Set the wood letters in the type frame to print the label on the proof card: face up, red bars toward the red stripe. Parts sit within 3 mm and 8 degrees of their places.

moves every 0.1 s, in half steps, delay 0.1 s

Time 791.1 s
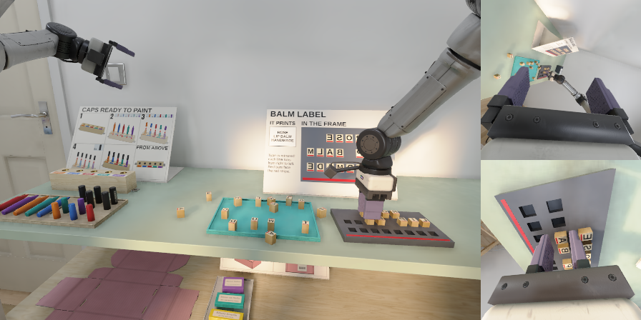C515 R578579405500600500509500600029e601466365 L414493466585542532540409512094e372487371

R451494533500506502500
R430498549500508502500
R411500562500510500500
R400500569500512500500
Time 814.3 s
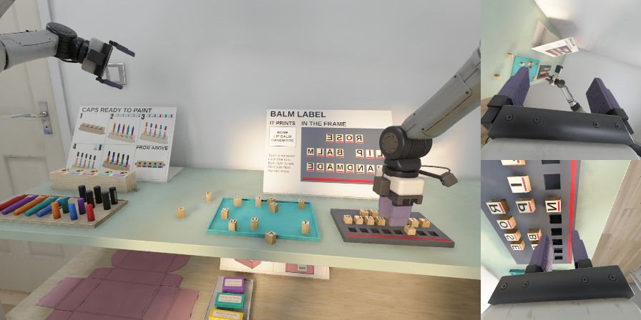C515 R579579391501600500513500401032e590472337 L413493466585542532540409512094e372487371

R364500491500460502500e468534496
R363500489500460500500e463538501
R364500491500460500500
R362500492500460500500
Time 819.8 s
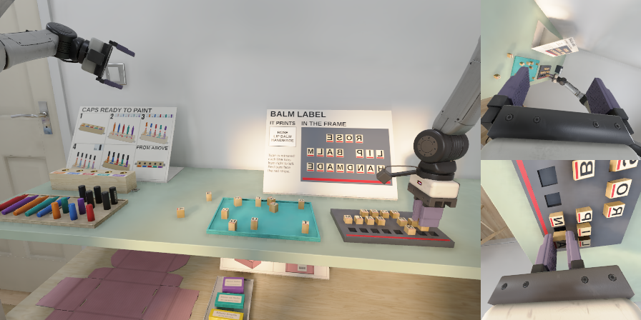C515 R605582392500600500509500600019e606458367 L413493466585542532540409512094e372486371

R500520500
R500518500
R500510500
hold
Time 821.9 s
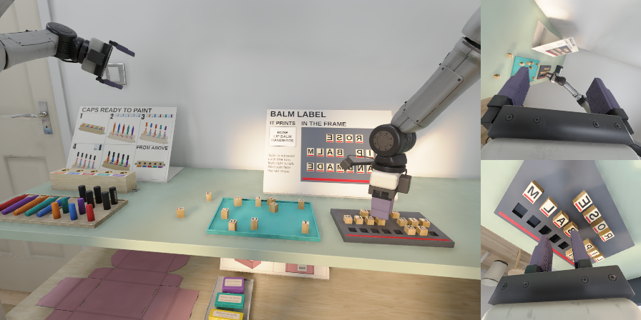C515 R578579402500600500573500569032e601465362 L413493466585542532540409512094e372486371

R382500540500592500500
R383500542500592500500
R382500540500590502500
R382500540500588500500
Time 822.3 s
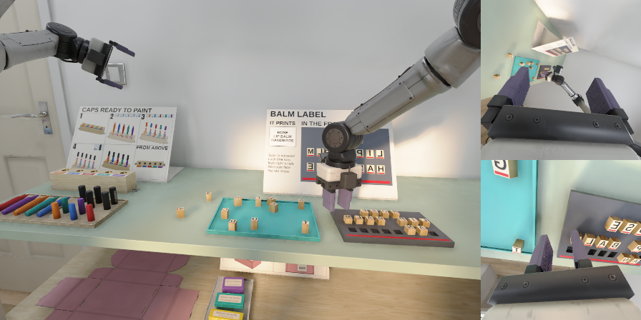C515 R553578411500600500599500511032e591478363 L413493466585542532540409512094e372487371

R384500540500590500500
R385502542500588500500e420568510
R396500537500582500500e422560510
R411500533502570500500e425550507
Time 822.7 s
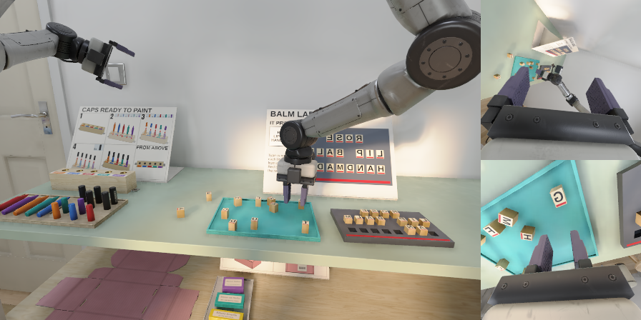C515 R530579419500600500587500451032e575492364 L413493466585542532540409512094e372487371

R435504521500550500500
R460510512500530500500
R484506508500514500500
hold
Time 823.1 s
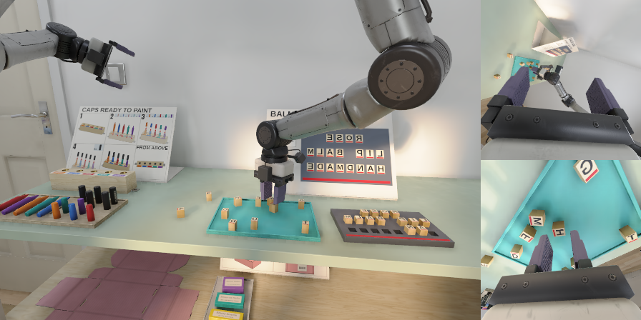C515 R520580423500600500571500430032e566498365 L413493466585542532540409512094e372487371

R500500500
hold
R500504500
R502518500
R502530501502500500477
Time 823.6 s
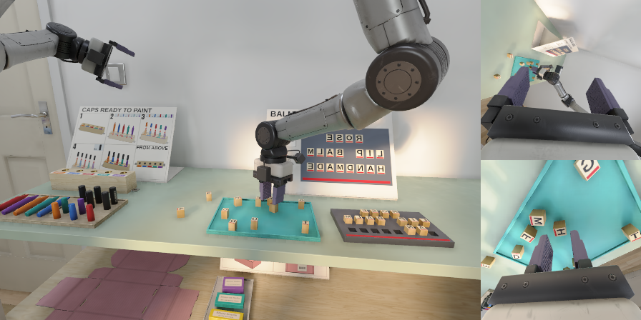C515 R520580423500600500571500430032e565498365 L413493466585542532540409512094e372487371

R500528500
R500516500500500500500
R500506500
hold
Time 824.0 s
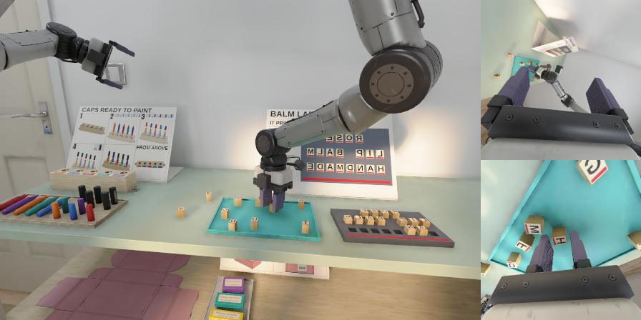C515 R520585423500600500571500430021e564499366 L413493466585542532540409512094e372487371

hold
R500500500500500500491
R500500500500500500491
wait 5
R500478500
R502456500500498500500
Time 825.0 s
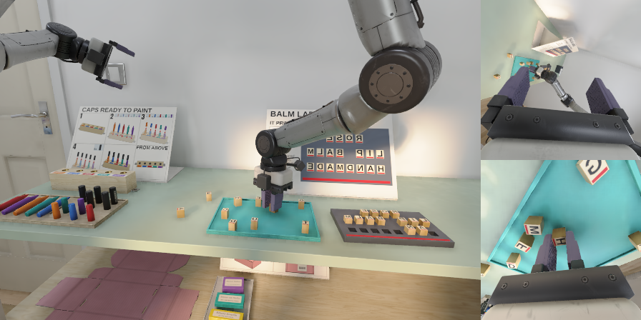C515 R520585423500600500571500430019e564499366 L413493466585542532540409512094e372487371

R514448497500492500500
R531458490500480500500
R559476481500460500500e565462496
R584492472500442500500e578448497
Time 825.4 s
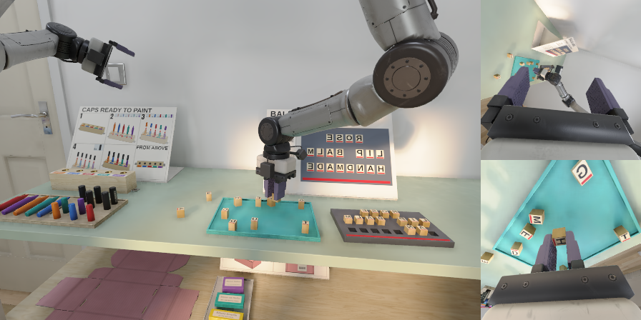C515 R524575421500600500578500438019e573494364 L413493466585542532540409512094e372487371

R608500464500426500500e587434494
R622502459500416500500
R629502457498412500500
R627500457498412500500
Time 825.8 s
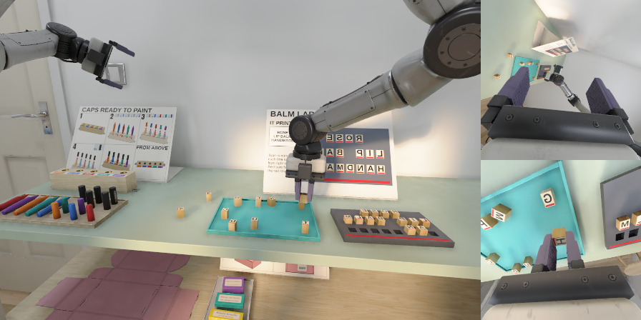C515 R547575414500600500599500487019e591479362 L413493466585542531540409512094e372487371

R625500458500412500500
R627500457500410500500
R629500457500410500500
R628500459500410500500
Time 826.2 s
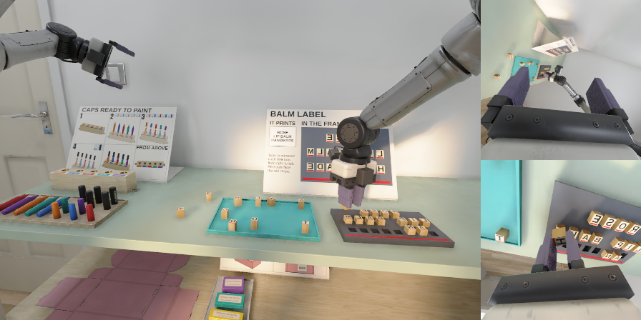C515 R574575405500600500587500549019e602465360 L413493466585542531540409512094e372487371

R625502458500412500500e531446507
R622504459500414500500e527454516
R610510464500422500500e518470522
R597516467500430500500e508488523
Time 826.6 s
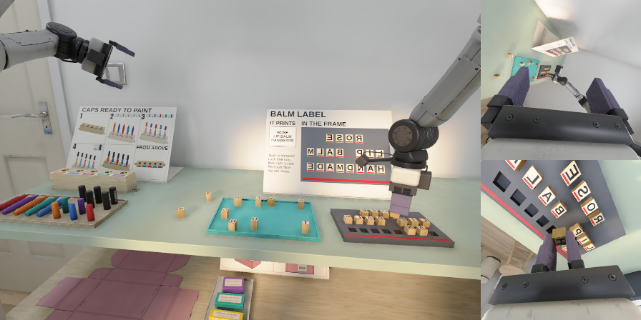C515 R599576396499600500543500590019e607456362 L413493466585542532540409512094e372487371

R573516477500446498500e501498520
R548514486501464498500
R521510493500482500500
R507504496
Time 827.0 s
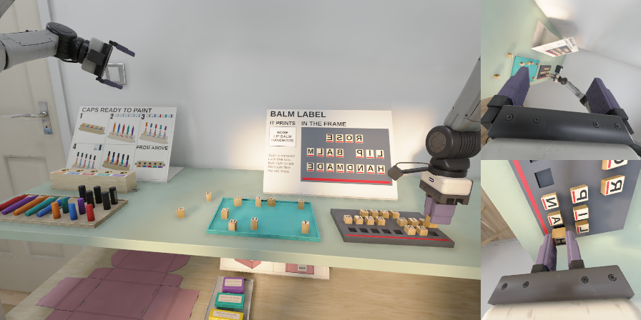C515 R613579391500600500511500599019e607456365 L413493466585542532540409512094e372487371

R500500500500498500500
hold
hold
R500510500
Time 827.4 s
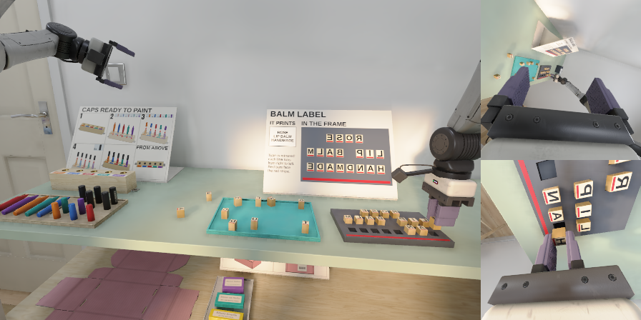C515 R613579391500600500509500600019e607456365 L413493466585542532540409512094e372487371

R500520500
R498524500
R498522499
R500518498
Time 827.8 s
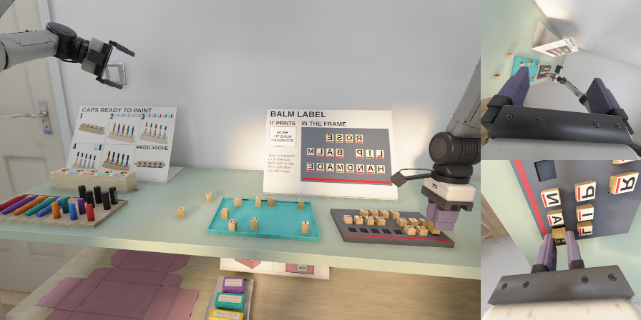C515 R613583391500600500509500600019e605460367 L413493466585542532540409512094e372487371

R500516500
R500510500
hold
hold
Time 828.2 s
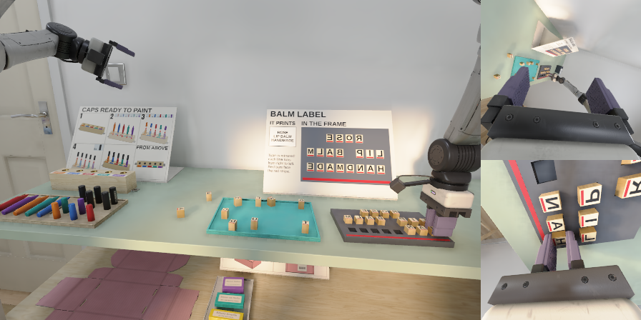C515 R613586391500600500509500600019e604462368 L413493466585542532540409512094e372487371

R500500500500500500510
hold
hold
hold
hold
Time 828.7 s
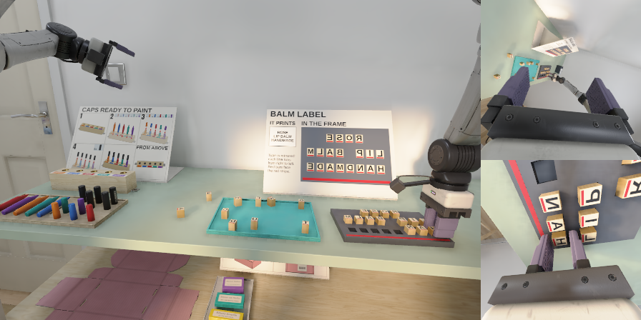C515 R613586391500600500509500600029e604462368 L413493466585542532540409512094e372487371

hold
R500478500
R498458500500500500503
R490460501
R472478503500502500500
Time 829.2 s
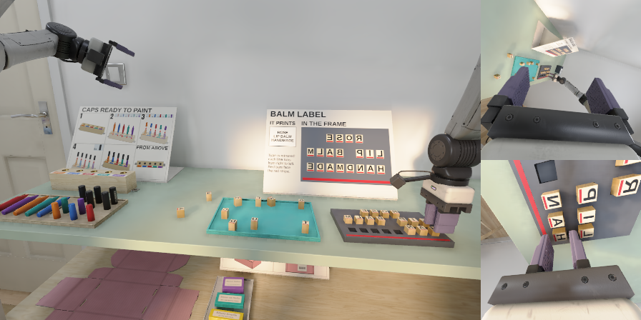C515 R613580391500600500509500600029e607456365 L413493466585542532540409512094e372487371

R439494505
R415498505500504500500
R390500505498506500500
R376500507500506500500
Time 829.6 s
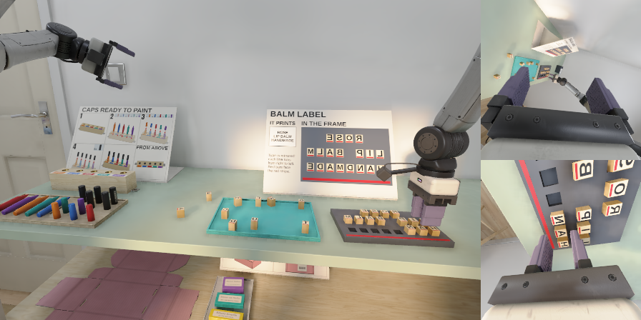C515 R600579392500600500511500599032e606457362 L413493466585542532540409512094e372487371

R372502508500506500500
R372502508500506502500
R372500510500506502500
R372500508500506500500e470548512
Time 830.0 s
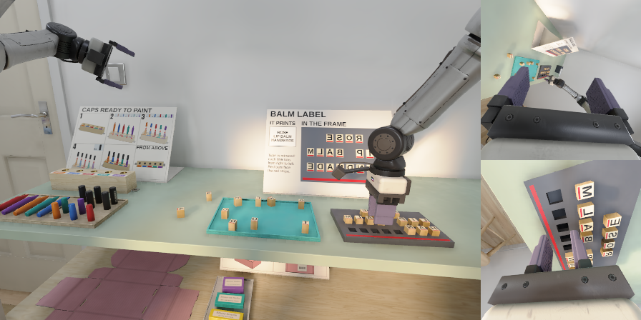C515 R573579394500600500515500599032e602465361 L413493466585542532540409512094e372487371

R370500506500506500500
R370500508500506500500
R372500508500506500500
R372500508500506500500
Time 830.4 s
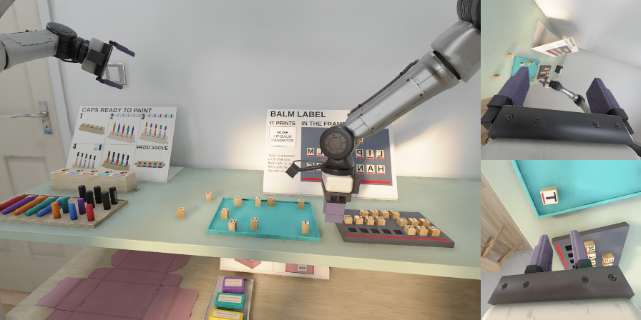C515 R546579396500600500520500598032e593477364 L413493466585542532540409512094e372487371

R372500508500506500500
R370500508500506502500
R372502508500506500500e428560525
R374502507500506500500e420558527
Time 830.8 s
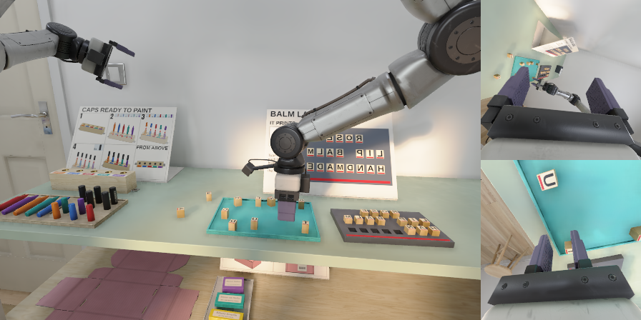C515 R520578397500600500524500597032e579490368 L413493466585542532540409512094e372487371

R384500507500506500500e423552522
R401500507
R431504505500502500500
R458508505500502500500
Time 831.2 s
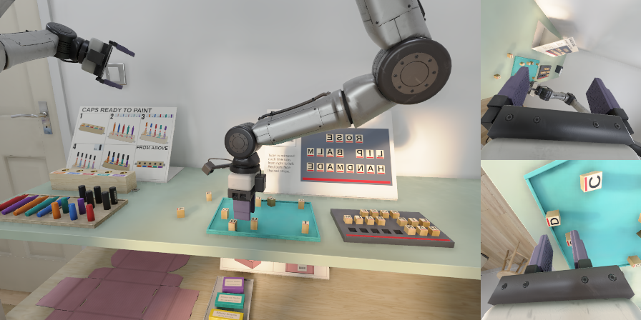C515 R497579399500600500528500596032e565499371 L413493466585542532540409512094e372487371

R482506501
hold
hold
hold
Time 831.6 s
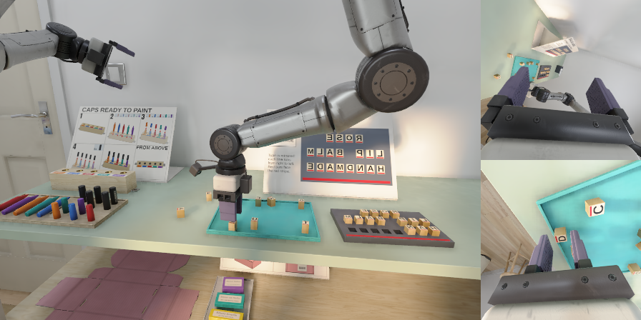C515 R493580399500600500528500596032e562500372 L413493466585542532540409512094e372487371

R500518498
R500532498500500500477
R500530498
R500516502
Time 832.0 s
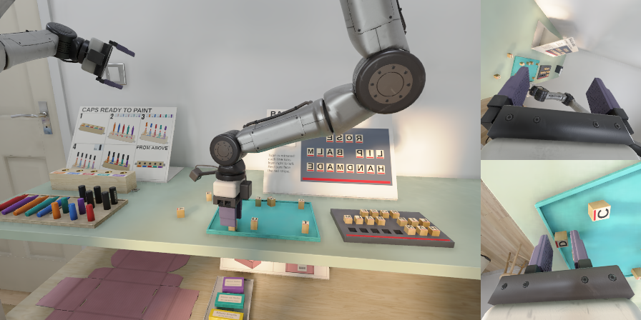C515 R493584399500600500528500596032e560501372 L413493466585542532540409512094e372487371

R500506502
R500502500
hold
R500500500500498500491
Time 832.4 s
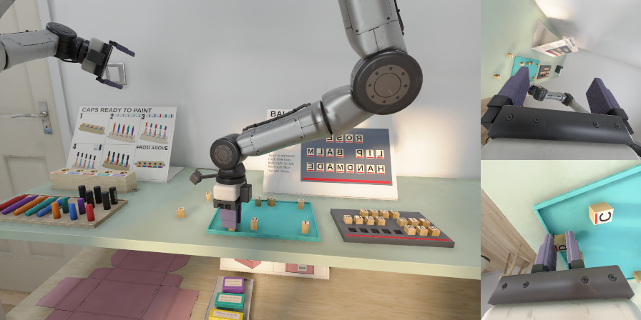C515 R493585399500600500528500596019e560501372 L413493466585542532540409512094e372487371

R500500500500498500491
hold
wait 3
R500478500
R502456500
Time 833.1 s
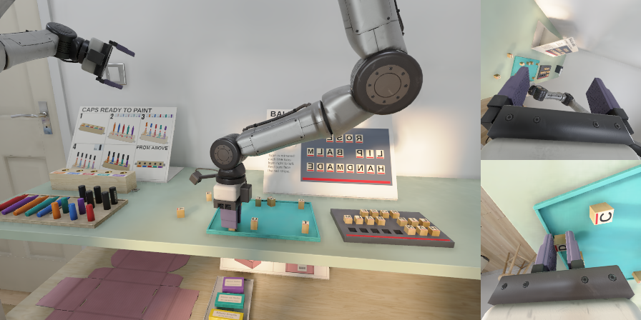C515 R493585399500600500528500596019e561501372 L413493466585542532540409512094e372487371

R514450498
R532460498
R561476497500498500500
R590492496500494500500
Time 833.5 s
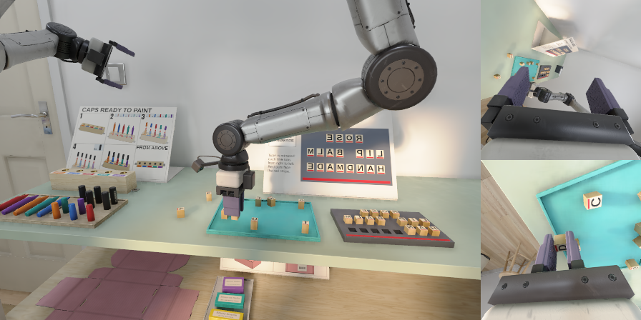C515 R497576399500600500527500596019e569497370 L413493466585542532540409512094e372487371

R614500494500494500500e581446487
R628500492500492500500
R634500493500492500500
R634500493500492500500
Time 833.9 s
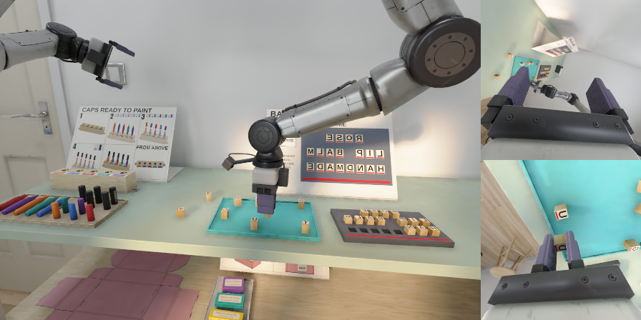C515 R521575397500600500522500597019e586484366 L413493466585542532540409512094e372487371

R632500493500494500500
R632500493500494500500
R634500493500492500500
R636502492500492500500
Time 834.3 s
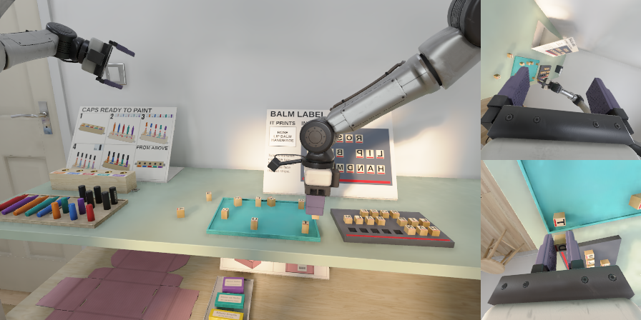C515 R549575396500600500518500598019e598470361 L413493466585542531540409512094e372487371

R634504493500492500500
R630506492500492500500e531450500
R620512494500494500500
R604516494500494500500
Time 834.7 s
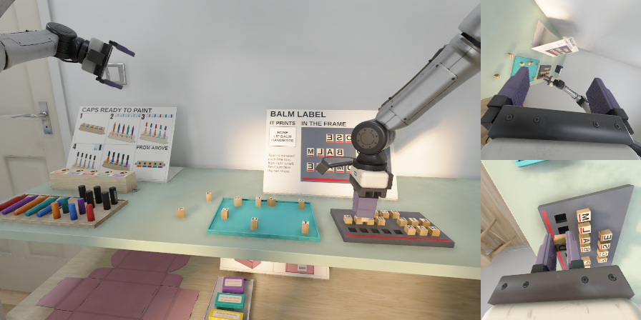C515 R577576394500600500512500599019e605460361 L413493466585542532540409512094e372487371

R573516496
R547512496
R520508499
R506504499
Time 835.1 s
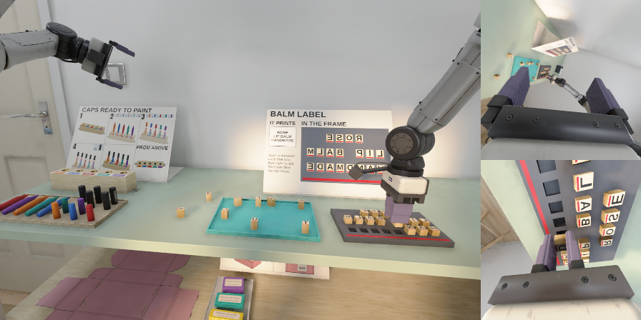C515 R591579393499600500510500600019e605459362 L413493466585542532540409512094e372487371

hold
hold
R500510500
R498518500
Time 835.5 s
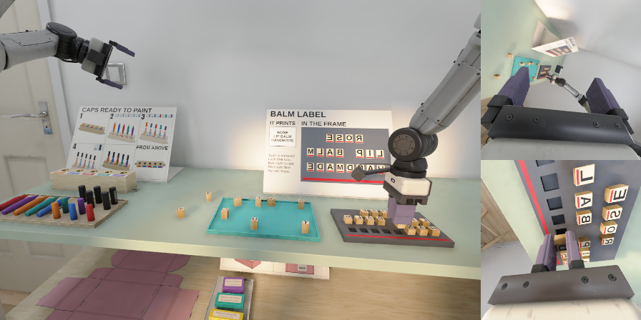C515 R591580393500600500510500600019e605459363 L413493466585542532540409512094e372487371

R498522499
R498522500
R502520500
R500516500
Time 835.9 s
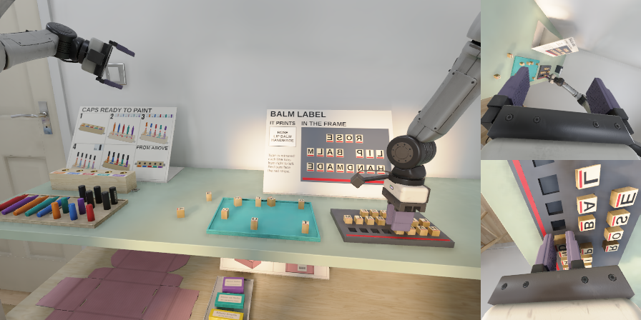C515 R591584393499600500510500600019e603463364 L413493466585542532540409512094e372487371

R500510500
hold
hold
R500500500500500498510
hold
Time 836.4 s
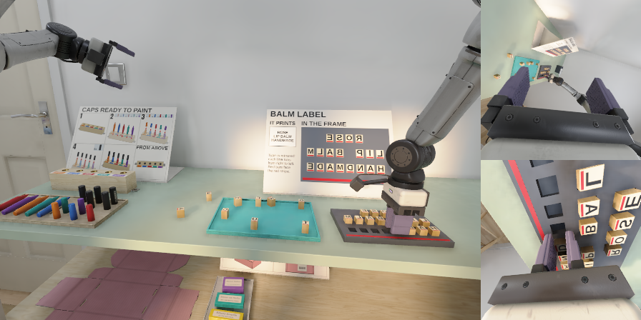C515 R591586393500600500510500600019e603464365 L413493466585542532540409512094e372487371

hold
hold
hold
hold
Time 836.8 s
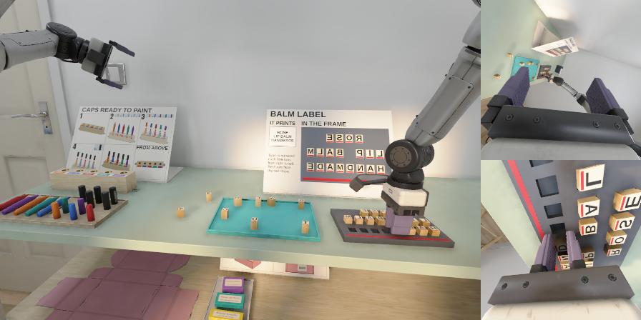C515 R591586393500600500510500600029e603464365 L413493466585542532540409512094e372487371

hold
hold
R500478500
R498458500500500500503
R493460504500508500500
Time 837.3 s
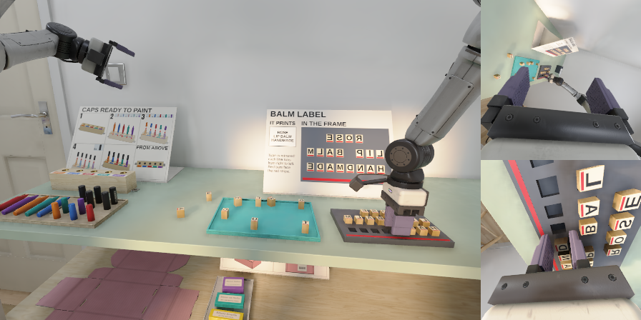C515 R590583393500600500510500600029e604461363 L413493466585542532540409512094e372487371

R481478513500522502500
R455494526500544502500
R437498537500564500500
R417502548500582500500
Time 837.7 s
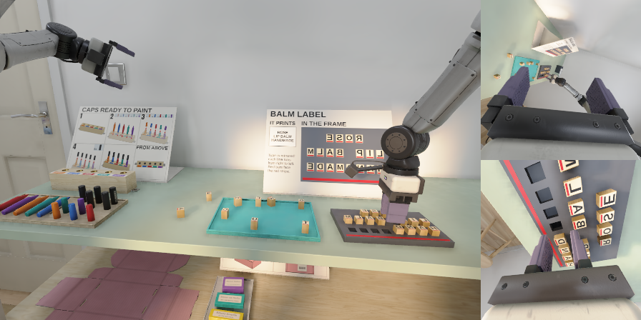C515 R585579397500600500531500595032e603462361 L413493466585542532540409512094e372487371

R409500554500592500500
R405500555500598500500e464554511
R405500555500600500500
R407500557500598500500
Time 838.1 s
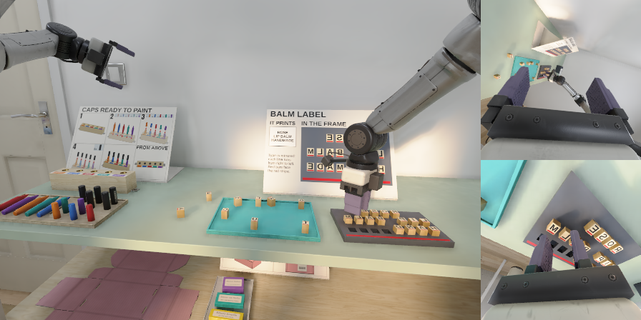C515 R566579408500600500583500555032e596473363 L413493466585542532540409512094e372487371

R405500555500598500500
R405502557500600500500
R403502558500600500500
R405500557500598500500e422564518
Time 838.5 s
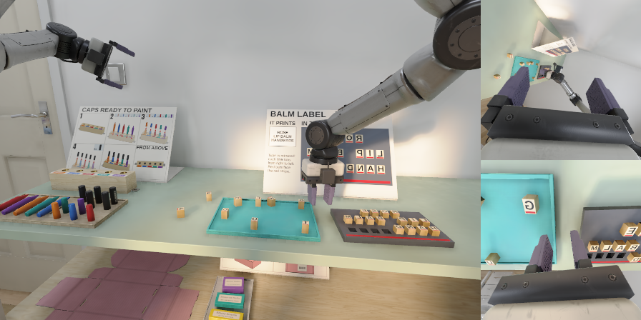C515 R546579420500600500599500488032e582487365 L413493466585542532540409512094e372487371

R407500555500596500500e420558518
R416500550502590500500
R426500542502578500500
R448504530500554500500
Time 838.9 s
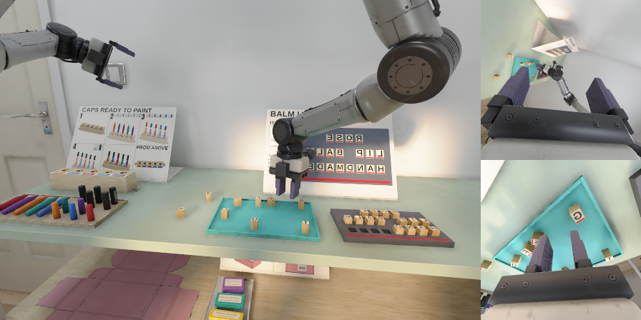C515 R528579431500600500571500429032e566498369 L413493466585542532540409512094e372487371

R468508519500534500500
R488506509500516500500
hold
hold
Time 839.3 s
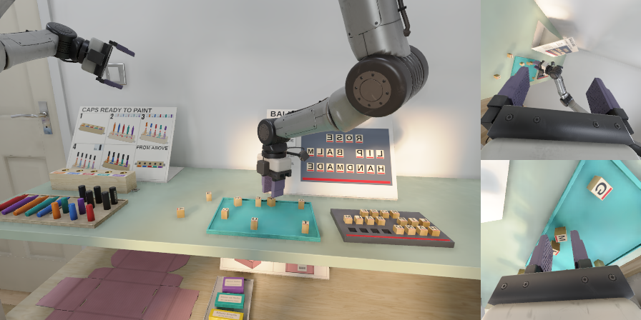C515 R522580434500600500553500415032e560501370 L413493466585542532540409512094e372487371

R500518500
R500532500500500500477
R498530500
R500516500
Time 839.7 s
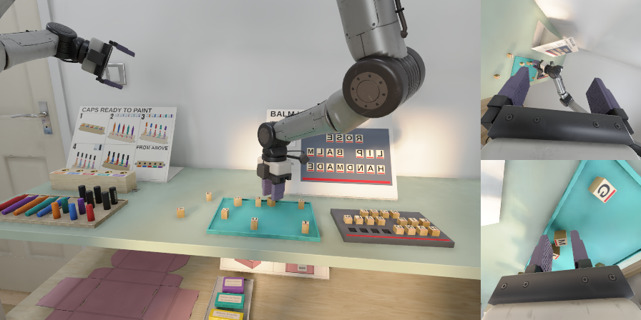C515 R522584434500600500553500415032e558502371 L413493466585542532540409512094e372487371

hold
R500502500
R500500500500500500480
hold
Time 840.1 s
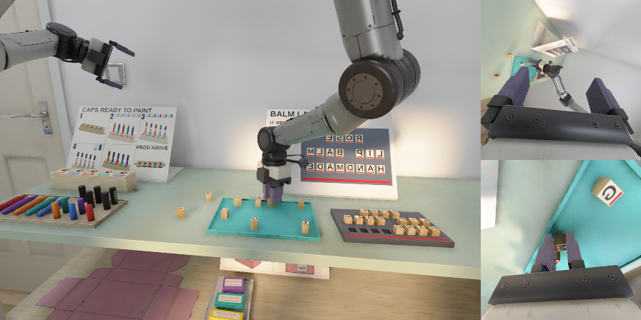C515 R522585434500600500553500415019e558502371 L413493466585542532540409512094e372487371

hold
hold
R500478500
R501456498
R509450494500490500500e535484491
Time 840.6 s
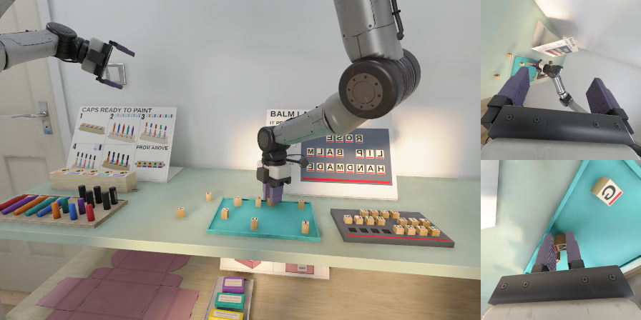C515 R522582435500600500553500415019e559501370 L413493466585542532540409512094e372487371

R519458487500478500500
R540476477500456500500
R557492465500436500500
R573500455500418500500
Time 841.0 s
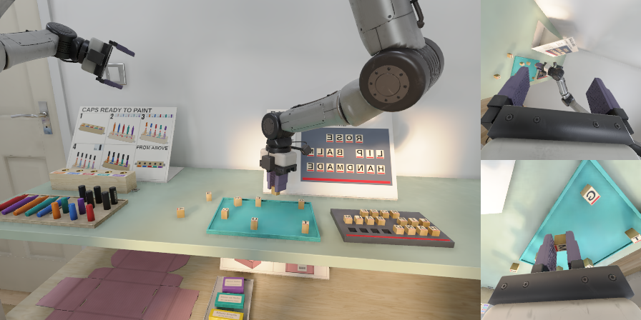C515 R527575431500600500571500429019e571496367 L413493466585542532540409512094e372487371

R581500446500408500500
R587500445500404500500e584434489
R587500445500402500500
R588500447500400500500
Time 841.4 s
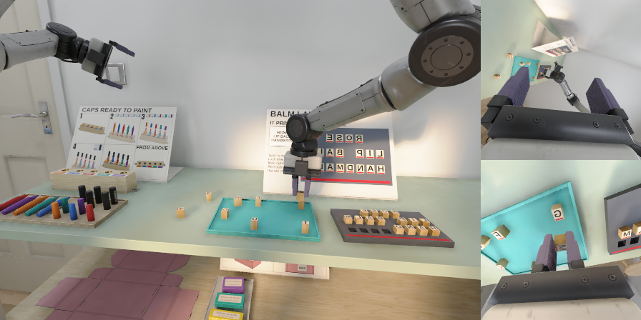C515 R544575420500600501599500488019e587483364 L413493466585542531540409512094e372487371

R585502443498402500500
R585500443498402500500
R585500445500402500500
R587502445500400500500
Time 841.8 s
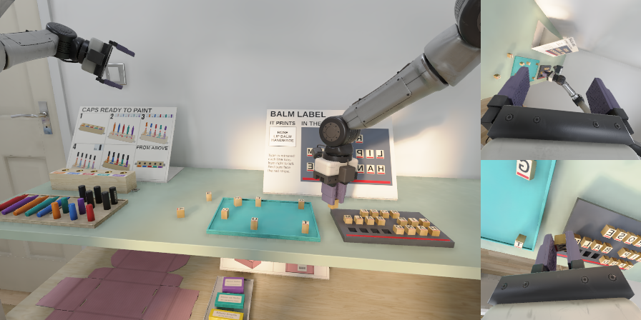C515 R562575408499600500583501556019e598470362 L413493466585542532540409512094e372487371

R583506446500404500500
R578512451500412500500e526460504
R566518458500422500500
R546518472500444500500
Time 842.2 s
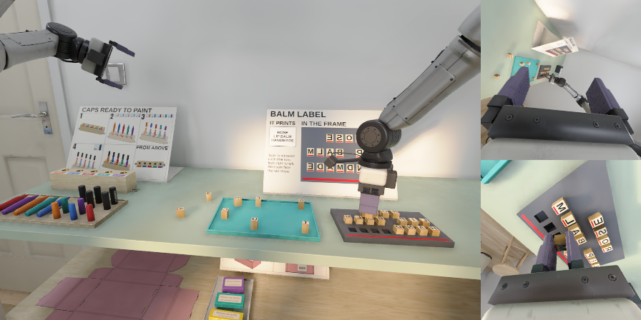C515 R579577397499600500531500595019e604461362 L413493466585542531540409512094e372487371

R528514480500466500500
R513508493500484500500
R505502497500494498500
R500500500
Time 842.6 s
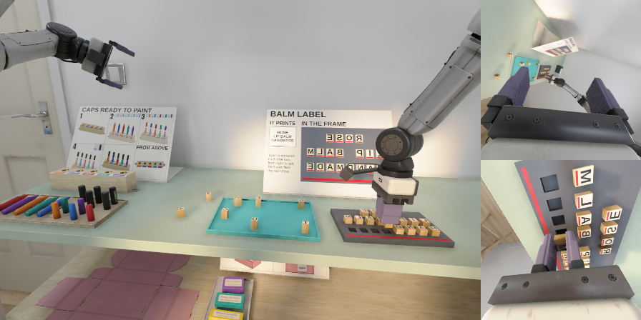C515 R585580394499600500509500600019e604461362 L413493466585542532540409512094e372487371

hold
hold
R500510500
R498518499
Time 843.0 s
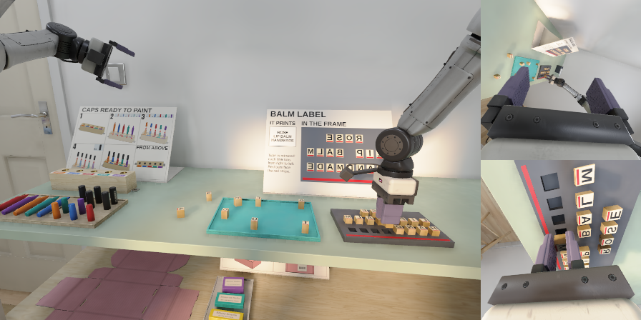C515 R585580394500600500509500600019e604461362 L413493466585542532540409512094e372487371

R498522499
R500520500
R500518502
R500518500
